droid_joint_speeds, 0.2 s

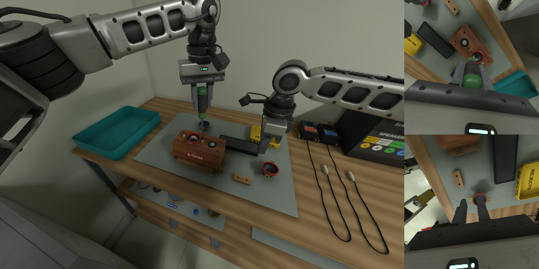R joints 95 47 -89 108 94 -94 -8, 424 -185 995, 1 -1 -100, 94 -35 1, 22. L joints 106 7 -86 66 -78 101 -105, 494 4 1102, 1 -1 -100, -26 97 -1, 29. Torso joints 412. Base. Head 0 40. Camera 124 1 1295, 77 1 -64, 1 -100 0

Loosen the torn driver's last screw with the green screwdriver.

[0.01, -0.01, 0.00, 0.00, 0.00, -0.01, 0.01, 0.80, 0.11, -0.02, -0.19, -0.05, 0.18, -0.08, 2.17, 1.00, -0.002, 0.000, 0.000, 0.00, 0.00, 0.00]
